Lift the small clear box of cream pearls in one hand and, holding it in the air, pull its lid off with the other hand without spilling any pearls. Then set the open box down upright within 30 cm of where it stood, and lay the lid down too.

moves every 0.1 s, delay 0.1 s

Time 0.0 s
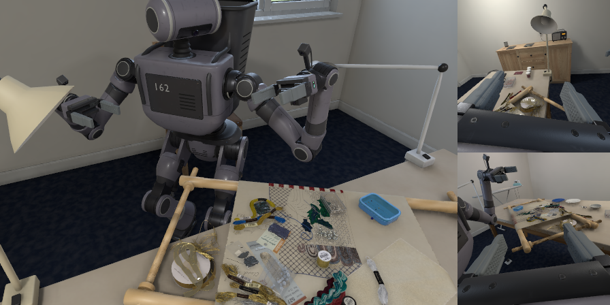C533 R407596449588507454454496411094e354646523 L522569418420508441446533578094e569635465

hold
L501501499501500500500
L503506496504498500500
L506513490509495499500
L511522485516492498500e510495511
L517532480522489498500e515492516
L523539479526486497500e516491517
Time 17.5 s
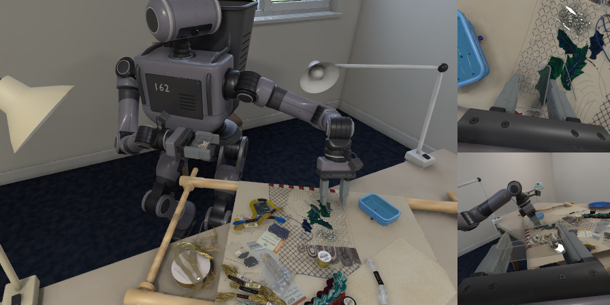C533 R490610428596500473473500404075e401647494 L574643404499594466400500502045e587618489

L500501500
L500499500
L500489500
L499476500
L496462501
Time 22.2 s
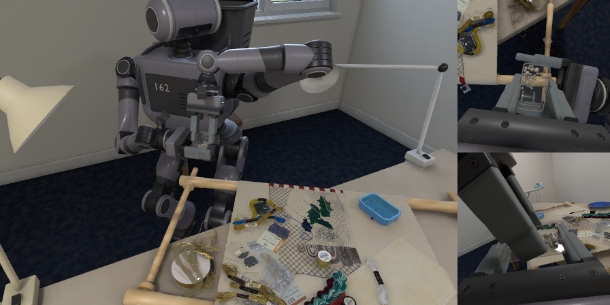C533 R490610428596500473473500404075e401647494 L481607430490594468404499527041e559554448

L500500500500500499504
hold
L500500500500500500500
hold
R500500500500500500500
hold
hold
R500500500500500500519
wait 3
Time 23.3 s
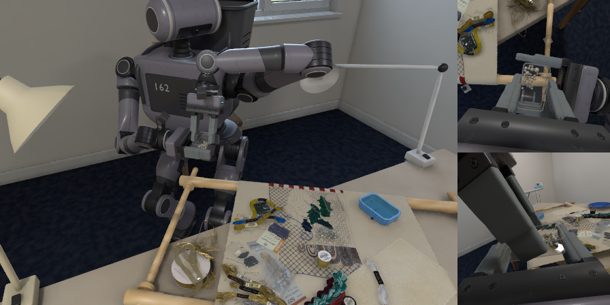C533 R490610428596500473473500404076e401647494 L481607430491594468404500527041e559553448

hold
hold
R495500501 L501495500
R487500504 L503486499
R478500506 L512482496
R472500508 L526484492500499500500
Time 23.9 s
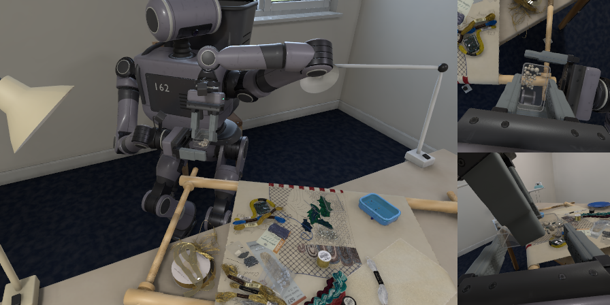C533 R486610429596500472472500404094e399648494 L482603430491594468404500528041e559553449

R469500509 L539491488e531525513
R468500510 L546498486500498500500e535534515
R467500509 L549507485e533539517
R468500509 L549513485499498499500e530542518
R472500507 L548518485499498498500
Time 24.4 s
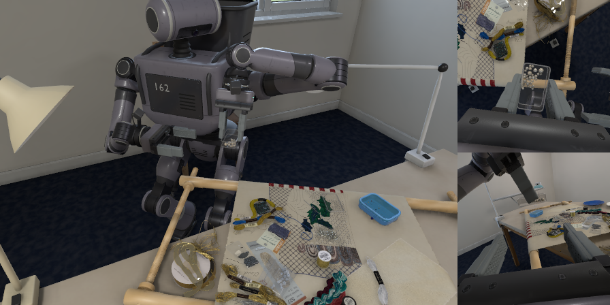C533 R469610434596500472472500404094e388651500 L504602423490594468403499526041e575567457

R478500506 L547522485500498499500
R486500504 L546524485500497499500
R494500502 L545525486
L544527487500498499500
L541531488500497499500
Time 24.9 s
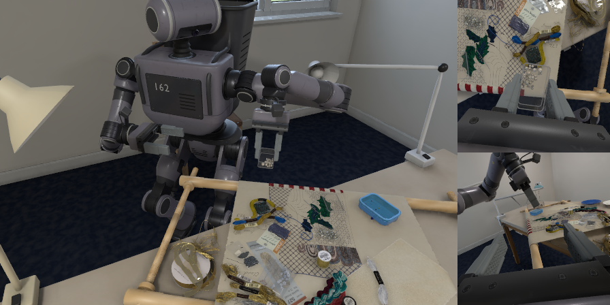C533 R461610436596500472472500404094e381652504 L528613415492594467402500522041e586590468

L534536489
L526543492e503526523
L516543495499499499500
R500500500 L507538498
L502531500
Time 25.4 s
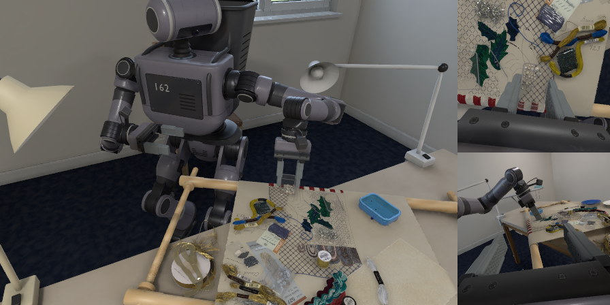C533 R461610436596500472472500404094e381652504 L542634410494594467402500519041e589606480

L500522501
L500512501
L500505500
hold
hold
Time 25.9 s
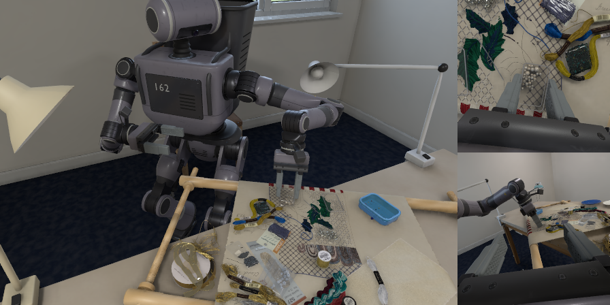C533 R461610436596500472472500404094e381652504 L542642410494594466402501519041e589610483

hold
hold
L500500500500500500521
hold
hold
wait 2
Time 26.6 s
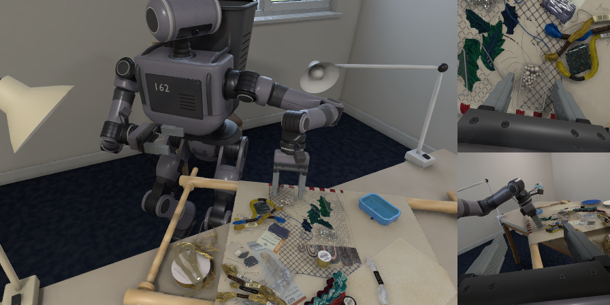C533 R461610436596500472472500404094e381652504 L542642410494594466402501519062e589610483

hold
L500495500
L500486500
L500476502500500500503
L501466506
L501459509500500500506
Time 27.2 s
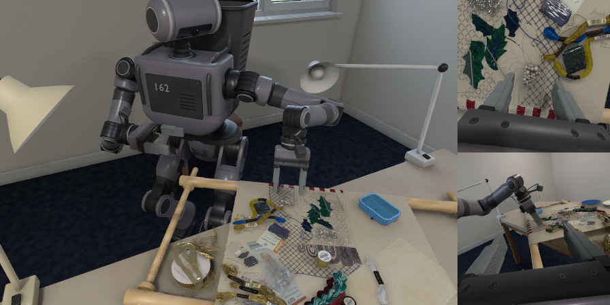C533 R461610436596500472472500404094e381652504 L542637411494594466402500519062e589609482

L501456511
L502460512501500500507
L502467511
L501478508
L500490504
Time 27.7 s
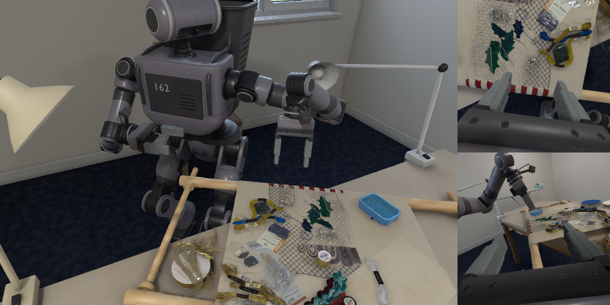C533 R461610436596500472472500404094e381652504 L543616417494594467402501519070e588605477

hold
hold
hold
hold
hold
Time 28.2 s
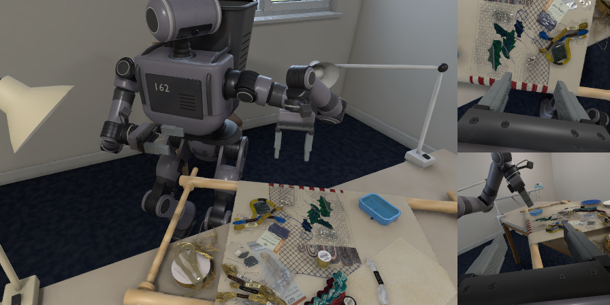C533 R461610436596500472472500404094e381652504 L543613418494594467402501519070e588604476

hold
hold
hold
hold
hold
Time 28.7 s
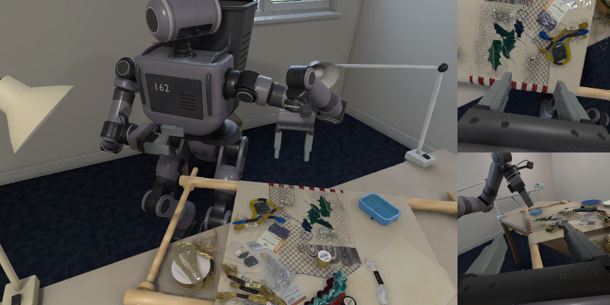C533 R461610436596500472472500404094e381652504 L543613418494594467402501519070e588604476

done
